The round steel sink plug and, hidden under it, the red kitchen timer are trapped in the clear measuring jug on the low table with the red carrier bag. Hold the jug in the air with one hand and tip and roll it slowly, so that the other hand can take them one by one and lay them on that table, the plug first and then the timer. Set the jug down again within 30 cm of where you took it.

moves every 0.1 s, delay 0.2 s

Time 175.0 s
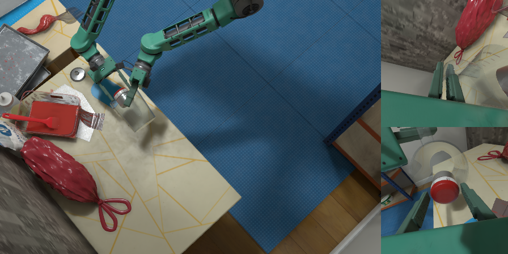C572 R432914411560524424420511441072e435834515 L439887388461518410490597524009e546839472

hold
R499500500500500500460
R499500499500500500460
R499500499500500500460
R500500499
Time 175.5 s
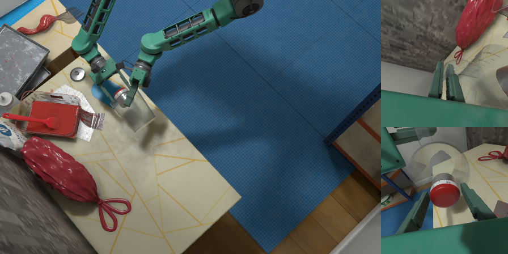C572 R433914410560525424420511441072e435833514 L439887388461518410490597524009e546839472

hold
R500500500500500500460
R500500500500501500460
R499500500500501500490
R500500500500500500490
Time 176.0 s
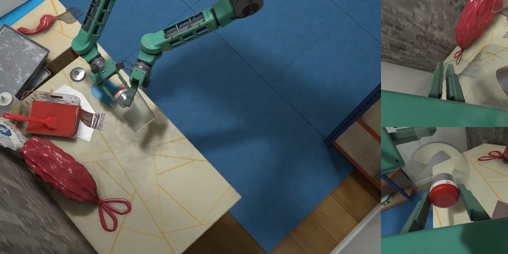C572 R433914410560525424420511441061e435833514 L438887388461518410490597524009e546839472

R500500500500500500490
hold
hold
hold
hold
hold
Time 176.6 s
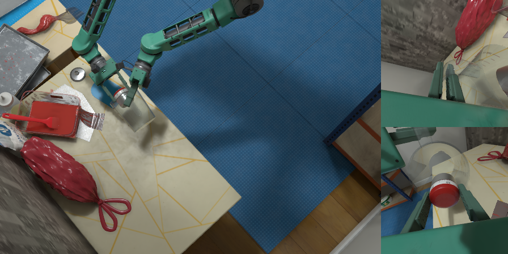C572 R433914410560525424420511441061e436834514 L438887388461518410490597524009e546839472

R493497508 L504500494
R486494517 L508500489
R481494524502499502500 L511501487501499502500
R482496525504498505500 L511502489501498503500
R485501522507497509500e512506520 L510504492502496506500
R489506518509496512500e513505517 L509505495503494508500
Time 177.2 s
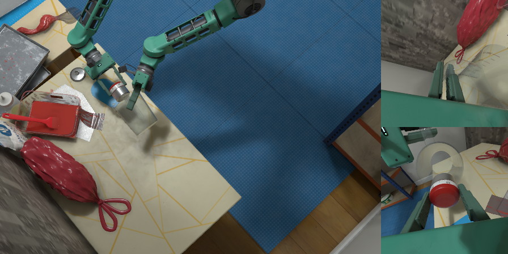C572 R428912417560527424420511441061e437835519 L442887384462519410488596525009e547839472

R491508515511496514500e511503513 L509507498505493510500
R490509516512495514500e510501511 L509507498505493511500
R489509517512495515500e509501510 L509508498506493511500
R489509517512496515500e509501509 L509508498506492511500
R489508517512496515500e508500508 L509507498505492511500
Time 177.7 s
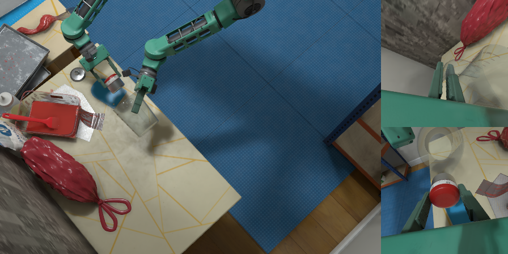C572 R422916426556553436423504436061e443837527 L446890382468519407471591529009e547840472

R489509518512496514500e507500506 L510508498505492511500
R488509518512495514500e506500505 L509509498505493512500
R488508518512495515500e506500505 L509508498505493512500
R488507517512495515500e505500505 L509508498505493512500
R488507518512496515500e505500504 L509507498506493511500
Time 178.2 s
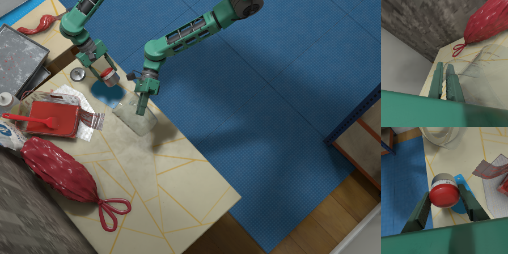C572 R416920435543577453428499431061e447837531 L451894381476522406449580532009e546840472

R488507518512496515500e504500504 L509509498506492511500
R487506518512496514500e504500503 L509509498505492511500
R487506518512495514500e503500502 L509509498505493512500
R486505518512495515500e503500502 L509508499506493512500
R487505518512496515500e503500502 L509508499506493512500
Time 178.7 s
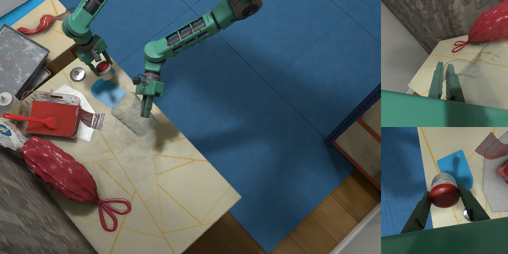C572 R410924445524594474434496425061e449837533 L455899380483527405431566531009e545840471

R487505519513496515500e503500502 L509508499505492511500
R487505519513495515500e502501501 L509509498505492511500e499499499
R486504518512495515500 L508508498505492512500e498497499
R487505516511496514500 L508508498506493512500
R489507515510497512500 L509509499506493512500
